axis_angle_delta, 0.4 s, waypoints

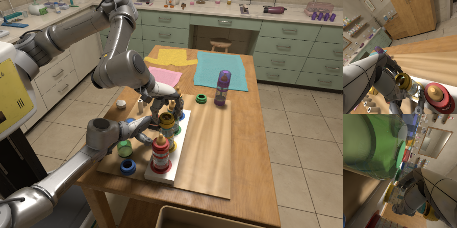R 673 146 931, 91 11 -39, -11 99 0, 47, tips 13 18 134, 25 81 135, 6 82 135, -11 82 131. L 678 145 1036, 0 0 -100, -61 -80 0, 46, tips 14 -20 134, 26 -82 136, 7 -81 135, -11 -46 60. Base. Camera 858 -357 1499, -24 73 -64, 94 33 2

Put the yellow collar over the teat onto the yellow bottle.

right position: 0.0 0.0 0.0; gripper: 3.3; thumb: 0.0 2.3 -0.4; index: -0.1 -1.3 -0.2; middle: 0.0 -0.7 -0.1; ring: 0.0 -0.4 -0.1
left position: 0.1 0.0 -1.9; rotation: -0.12 -0.21 -0.97 0.5; gripper: 3.2; thumb: 0.0 -2.3 -0.5; index: -0.1 1.2 -0.2; middle: 0.0 1.2 -0.3; ring: 0.0 0.2 0.2
base: 0.0 0.0 0.0
